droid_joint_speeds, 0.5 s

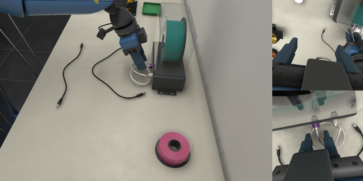R joints -31 17 64 -13 -61 35, 551 11 846, 39 0 -92, 0 -100 0, 30. L joints -4 22 92 0 -115 4, 555 184 1034, 0 0 -100, 0 -100 0, 94. Torso joints 816. Camera 546 -535 1297, -1 68 -73, 100 6 5

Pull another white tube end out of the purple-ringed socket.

[0.01, 0.05, -0.13, -0.01, 0.08, 0.01, 0.68, 0.00, 0.00, 0.00, 0.00, 0.00, 0.00, 0.00, 0.000]
